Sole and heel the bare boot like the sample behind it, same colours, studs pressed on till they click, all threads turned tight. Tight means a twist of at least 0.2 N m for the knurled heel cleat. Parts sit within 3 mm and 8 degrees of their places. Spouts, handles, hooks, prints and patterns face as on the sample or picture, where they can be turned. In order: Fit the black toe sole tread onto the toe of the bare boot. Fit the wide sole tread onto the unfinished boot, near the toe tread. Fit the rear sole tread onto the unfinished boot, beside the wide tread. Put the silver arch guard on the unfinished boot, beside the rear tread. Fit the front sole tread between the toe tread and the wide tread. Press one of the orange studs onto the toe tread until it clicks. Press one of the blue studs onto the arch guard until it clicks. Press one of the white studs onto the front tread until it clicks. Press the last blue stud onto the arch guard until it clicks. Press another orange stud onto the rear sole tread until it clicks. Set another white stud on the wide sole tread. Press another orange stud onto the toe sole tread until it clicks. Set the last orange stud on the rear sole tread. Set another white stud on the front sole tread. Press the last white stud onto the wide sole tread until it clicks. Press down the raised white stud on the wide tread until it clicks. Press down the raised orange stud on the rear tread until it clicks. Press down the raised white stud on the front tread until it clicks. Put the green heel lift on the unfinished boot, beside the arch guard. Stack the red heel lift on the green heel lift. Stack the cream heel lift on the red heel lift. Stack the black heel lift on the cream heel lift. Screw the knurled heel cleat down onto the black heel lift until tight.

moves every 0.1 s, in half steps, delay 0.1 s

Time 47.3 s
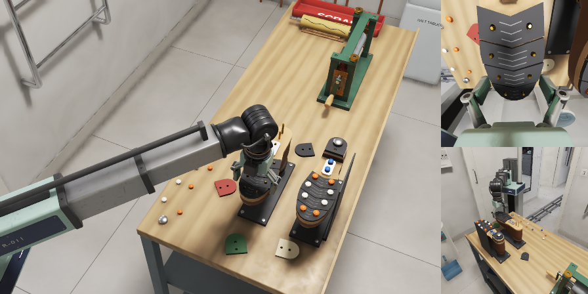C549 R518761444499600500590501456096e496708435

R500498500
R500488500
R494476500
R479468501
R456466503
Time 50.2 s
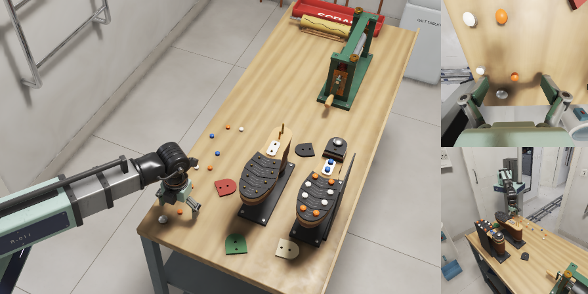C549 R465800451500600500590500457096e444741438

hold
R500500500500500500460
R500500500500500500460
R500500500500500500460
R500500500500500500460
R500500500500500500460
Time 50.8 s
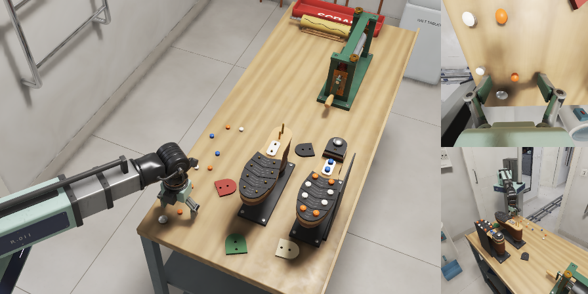C549 R465800451500600500590500457062e444741438

R500500500500500500460
R500500500500500500460
R500500500500500500474
hold
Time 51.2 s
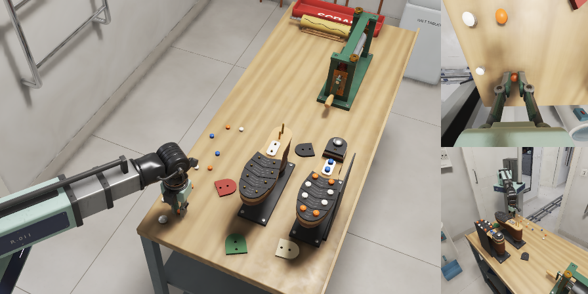C549 R465800451500600500590500457014e444741438

hold
R501496499
R507472499
R516442493
R539408486
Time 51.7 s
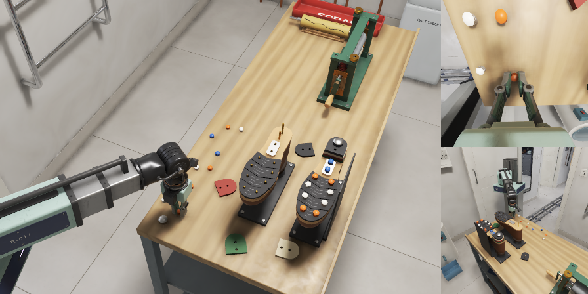C549 R466800450500600500590500457013e444741437

R560384477
R582370467
R595366464
R603368461
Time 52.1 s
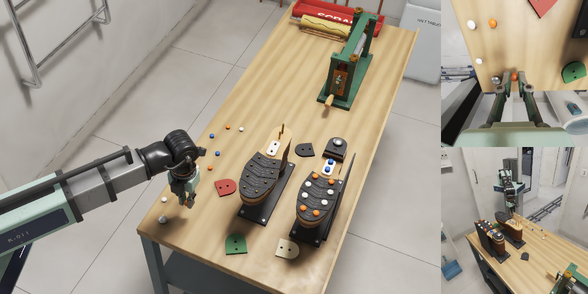C549 R473783448500600500590500457013e452727435

R609372461499502499500
R617380462
R627390463
R640414471
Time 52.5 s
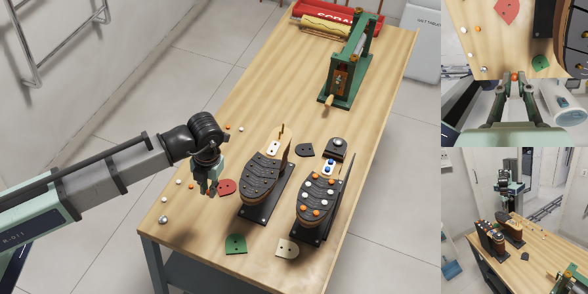C549 R493760441500600500590500456013e472705430

R644440478
R625476487
R596500495
R558514498
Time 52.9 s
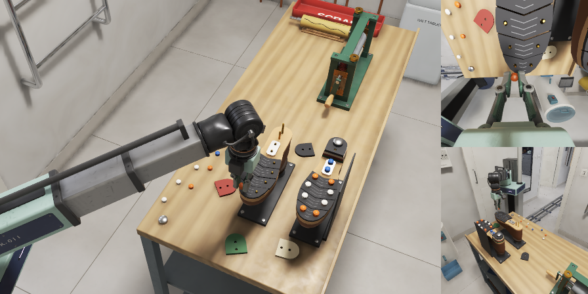C549 R514751437500600500590500456013e493699429

R528514498
R508510500
hold
hold
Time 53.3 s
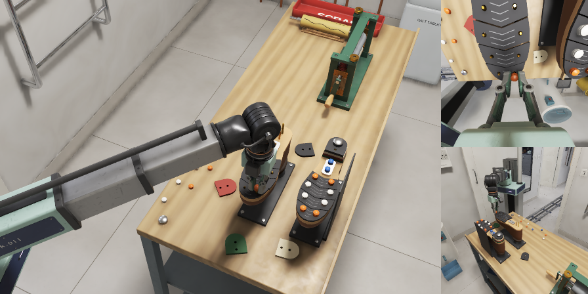C549 R519753437501600500590499456013e496701429

hold
hold
R501504499500500503500
R501510499
R501516499
